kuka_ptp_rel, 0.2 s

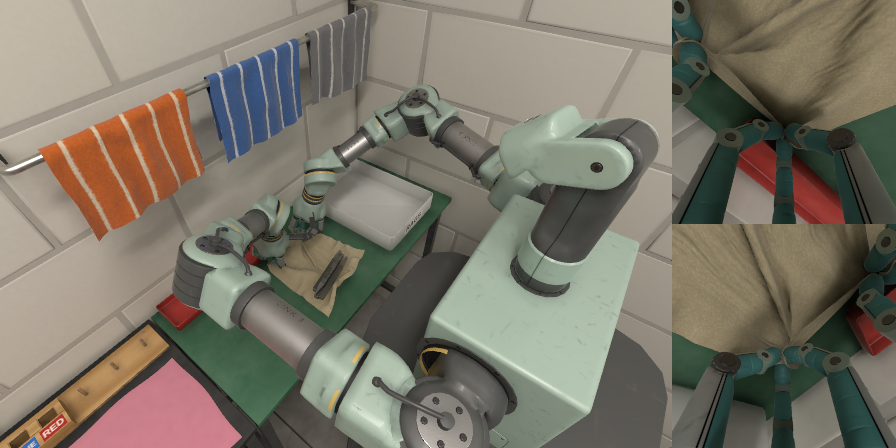R joints 99 26 -123 89 -110 56 -145, 602 -132 847, 28 11 -95, 91 29 30, 4, tips 0 -11 144, 9 2 143, -8 3 143. L joints 96 7 -120 79 -110 60 -134, 601 -8 845, 28 -10 -95, -93 23 -30, 4, tips 0 11 144, 10 -4 143, -7 -4 143. Torso joints 347. Base. Camera 49 362 1625, 45 -53 -72, -78 -62 -3

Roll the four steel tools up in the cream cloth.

R: PTP_REL {A1 -0.05, A2 -0.10, A3 -0.01, A4 -0.04, A5 -0.06, A6 -0.02, A7 0.11}
R: GRIP(25.8)
R: SET_thumb({thumb_x 0.0, thumb_y -7.6, thumb_z 2.4})
R: SET_index({index_x 8.9, index_y 4.9, index_z 3.2})
R: SET_middle({middle_x -8.6, middle_y 5.0, middle_z 3.3})
L: PTP_REL {A1 0.02, A2 0.01, A3 -0.01, A4 0.05, A5 -0.02, A6 -0.01, A7 0.04}
L: GRIP(25.3)
L: SET_thumb({thumb_x 0.0, thumb_y 7.4, thumb_z 3.2})
L: SET_index({index_x 8.3, index_y -4.7, index_z 3.3})
L: SET_middle({middle_x -8.6, middle_y -4.8, middle_z 4.1})
